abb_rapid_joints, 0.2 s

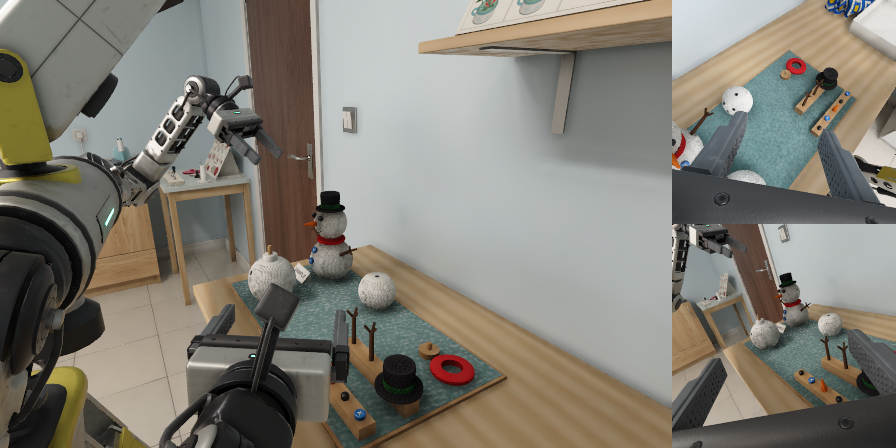R joints -19 24 37 143 -67 75 -41, 285 -179 270, 41 91 -7, 91 -41 -5, 110. L joints 25 74 20 119 -69 87 -12, 376 295 379, 51 -58 -63, -77 -64 -3, 64. Torso joints 386. Base. Camera 205 -544 498, 35 89 -31, 93 -37 -2
T_ROB_R: MoveAbsJ [-19.2,23.9,36.9,143.4,-66.7,75.4,-41.4], vmax, fine, tool0;
T_ROB_R: g_MoveTo 110.0;
T_ROB_L: MoveAbsJ [24.6,74.1,20.4,119.5,-68.6,86.8,-12.1], vmax, fine, tool0;
T_ROB_L: g_MoveTo 64.4;
Set_torso [385.5];
Set_base [0.0,0.0,0.0];

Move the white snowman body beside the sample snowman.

T_ROB_R: MoveAbsJ [-19.4,23.6,36.7,143.3,-66.9,75.5,-41.9], vmax, fine, tool0;
T_ROB_L: MoveAbsJ [32.8,79.0,3.3,110.9,-64.8,92.2,-32.7], vmax, fine, tool0;
Set_torso [387.7];
Set_base [-0.3,0.0,0.0];
